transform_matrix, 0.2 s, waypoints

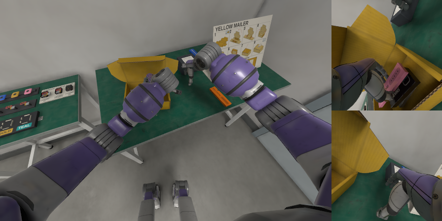R 610 -163 882, 0 0 -100, 100 3 0, 70, tips 16 4 124, 21 89 125, 4 90 125, -13 89 122. L 547 60 864, 2 51 -86, -100 -1 -3, 34, tips 16 -21 124, 21 -71 125, 4 -68 125, -13 -64 122. Base. Head -4 59. Camera 147 -5 1317, 51 -4 -86, -7 -100 0
right matrix: -0.033 0.999 -0.002 0.610 0.999 0.033 -0.001 -0.163 -0.001 -0.002 -1.000 0.882; gripper: 0.070; thumb: 0.016 0.004 0.124; index: 0.021 0.089 0.125; middle: 0.004 0.090 0.125; ring: -0.013 0.089 0.122
left matrix: 0.027 -0.999 0.024 0.547 -0.863 -0.011 0.506 0.060 -0.505 -0.034 -0.862 0.864; gripper: 0.034; thumb: 0.016 -0.021 0.124; index: 0.021 -0.071 0.125; middle: 0.004 -0.068 0.125; ring: -0.013 -0.064 0.122
base: 0.000 0.000 0.000
head: -0.069 1.028

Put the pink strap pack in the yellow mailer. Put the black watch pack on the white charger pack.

right matrix: -0.032 0.999 -0.002 0.610 0.999 0.032 -0.001 -0.163 -0.001 -0.002 -1.000 0.882; ring: -0.013 0.089 0.121
left matrix: 0.023 -0.999 0.028 0.547 -0.864 -0.006 0.503 0.060 -0.502 -0.036 -0.864 0.846; gripper: 0.019; thumb: 0.015 -0.029 0.123; index: 0.021 -0.065 0.124; middle: 0.004 -0.066 0.125; ring: -0.013 -0.065 0.122
